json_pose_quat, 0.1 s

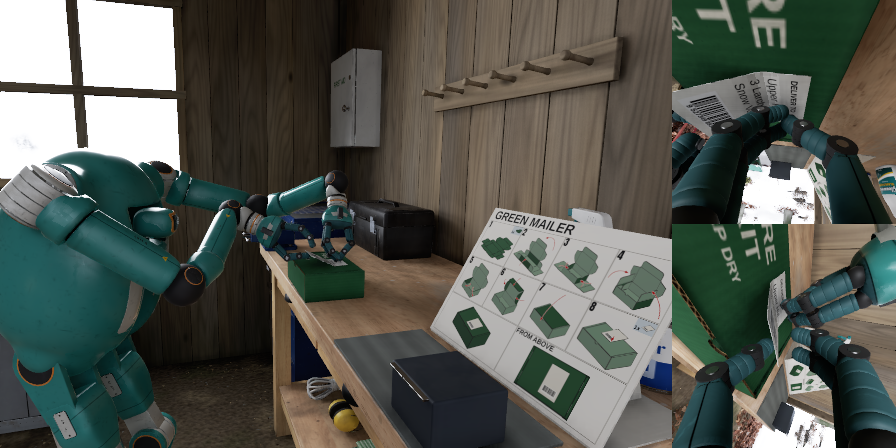R 511 129 119, 91 -3 -41, 41 11 91, 17, tips 0 -18 146, 12 15 146, -12 16 146. L 595 149 95, 5 -52 -85, 96 27 -11, 0, tips 0 5 144, 12 -3 144, -12 -3 146. Base. Camera 648 -1035 375, -5 99 -16, 100 5 1
{"right": {"position": [0.511, 0.129, 0.119], "rotation": [0.414, 0.566, 0.620, 0.353], "gripper": 0.017, "thumb": [0.000, -0.018, 0.146], "index": [0.012, 0.015, 0.146], "middle": [-0.012, 0.016, 0.146]}, "left": {"position": [0.595, 0.149, 0.095], "rotation": [0.182, 0.571, 0.775, -0.203], "gripper": 0.000, "thumb": [0.000, 0.005, 0.144], "index": [0.012, -0.003, 0.144], "middle": [-0.012, -0.003, 0.146]}, "base": [0.000, 0.000, 0.000]}

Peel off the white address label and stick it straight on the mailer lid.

{"right": {"position": [0.510, 0.128, 0.121], "rotation": [0.414, 0.566, 0.619, 0.352], "gripper": 0.015, "thumb": [0.000, -0.016, 0.145]}, "left": {"position": [0.595, 0.150, 0.086], "rotation": [0.179, 0.570, 0.776, -0.202], "thumb": [0.000, 0.004, 0.144], "index": [0.012, -0.003, 0.146], "middle": [-0.012, -0.002, 0.146]}}
